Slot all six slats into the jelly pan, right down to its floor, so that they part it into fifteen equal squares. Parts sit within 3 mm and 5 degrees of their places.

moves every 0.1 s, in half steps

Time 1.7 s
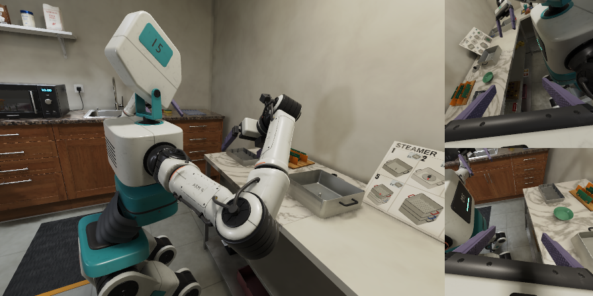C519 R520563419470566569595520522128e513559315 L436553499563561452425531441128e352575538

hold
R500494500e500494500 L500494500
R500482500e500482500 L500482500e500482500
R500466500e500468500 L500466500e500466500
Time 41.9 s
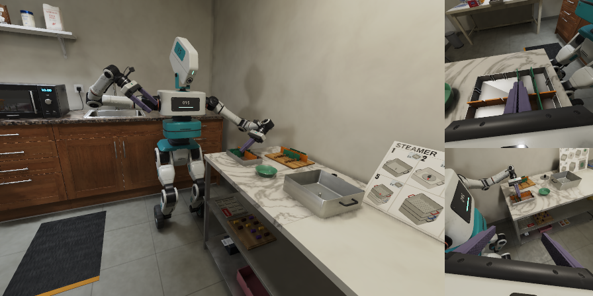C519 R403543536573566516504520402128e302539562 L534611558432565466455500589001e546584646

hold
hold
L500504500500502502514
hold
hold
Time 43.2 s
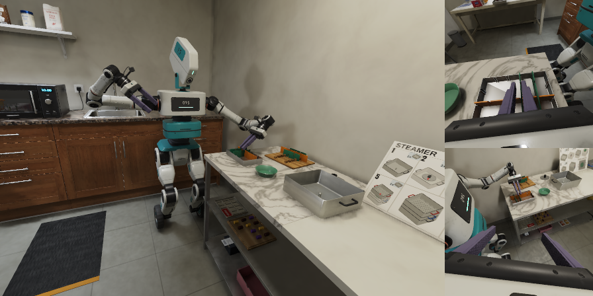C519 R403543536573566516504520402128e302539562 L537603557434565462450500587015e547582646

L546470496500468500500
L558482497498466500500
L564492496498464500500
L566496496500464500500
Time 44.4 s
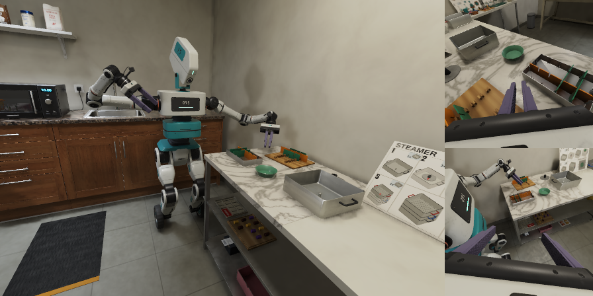C519 R403543536573566516504520402128e302539562 L579599556482564425403500523015e549576665

L568502502500462498500
L568500502500464498500
L568500502500464500500
L568498502500462500500e500500500
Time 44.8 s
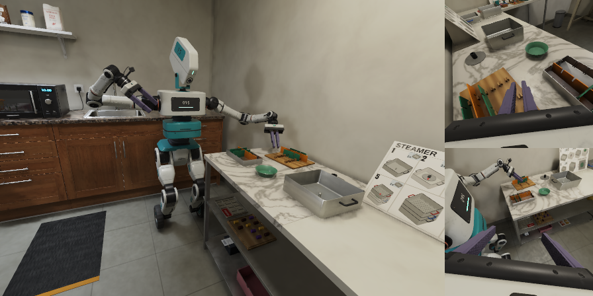C519 R403543536573566516503520402128e302539562 L594600556504564424400500495015e549574667

L568498502498462498500
L568500502498464498500
L569500504500464500500
L569500506500464500500
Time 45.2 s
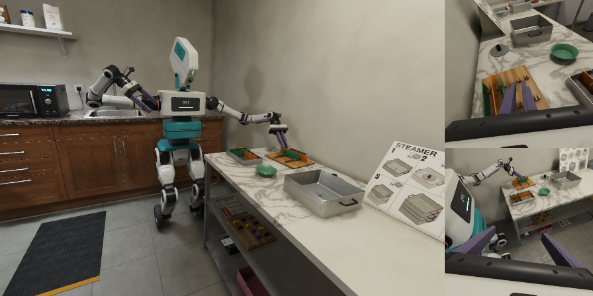C519 R403543536573566516503520402128e302539562 L609599557525564427405500468015e549574666

L563500505500466498500
L554500503500470498500
L543500504500476500500
L530500503500482500500
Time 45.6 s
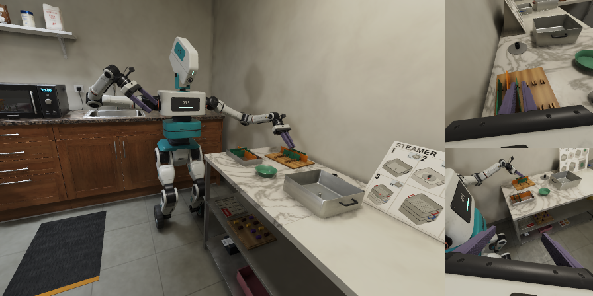C519 R403543536573566516503520402128e302539562 L620599558539564433414500450015e550574662

hold
L504500500
hold
L500500500
L500502500
L500516500
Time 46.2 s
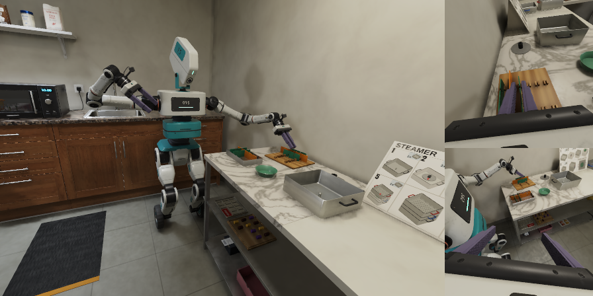C519 R403543536573566516504520402128e302539562 L621599558541563434415501448015e550574661

L500530500
L500534498
L500532500
L500528500
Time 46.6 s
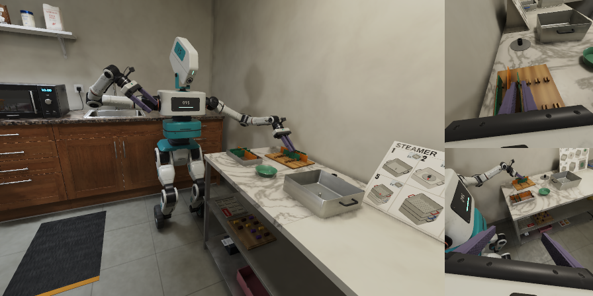C519 R403543536573566516504520402128e302539562 L621606558541564434415501448015e549577661

L500520500
L500512500
hold
hold
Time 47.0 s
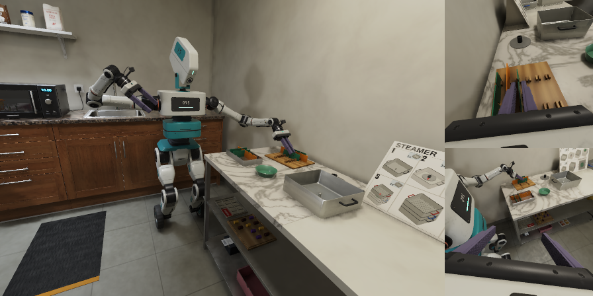C519 R403543536573566516504520402128e302539562 L621609558541563434415501448015e549578661

L500500500500500500484
hold
hold
hold
hold
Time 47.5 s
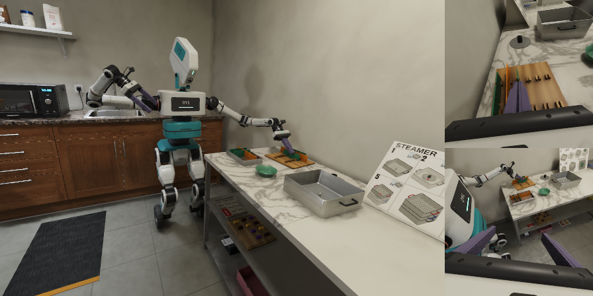C519 R403543536573566516504520402128e302539562 L621609558541563434415501448002e549578661

hold
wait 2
L500478500
L500456500
L498434500500504500500
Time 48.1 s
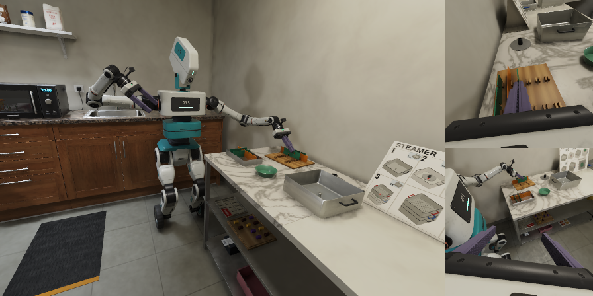C519 R403543536573566516504520402128e302539562 L621604558541563434415501448002e550576661

L490428497498510502500
L469444493500522500500
L449468488500532500500e503494506
L439486487500538500500e498502504
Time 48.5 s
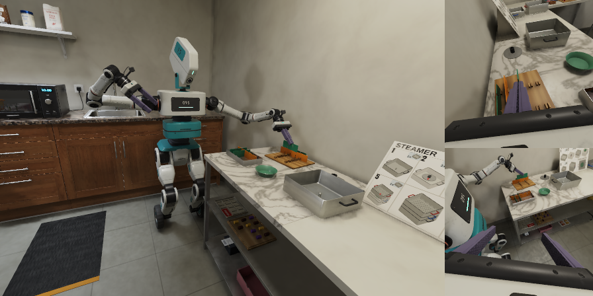C519 R403543536573566516504520402128e302539562 L615593557530563429408501461002e551572662

L435494488500540500500
L433498488500538502500
L433504488500538502500
L433504488500538500500
